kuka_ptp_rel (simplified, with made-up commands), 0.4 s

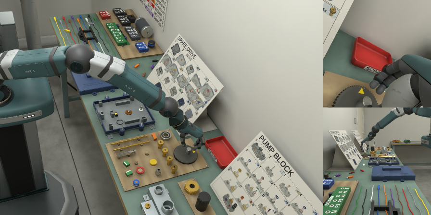R joints -64 64 59 19 0, 376 690 59, 1 2 -100, 44 90 2, 31, tips 15 24 124, 24 70 125, 6 70 125. Torso joints 677. Base. Camera 1154 91 1109, -65 36 -67, 39 91 12

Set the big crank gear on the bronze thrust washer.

PTP_REL {A1 0.07, A2 0.28, A3 -0.25, A4 -0.03, A5 -0.05}
GRIP(30.7)
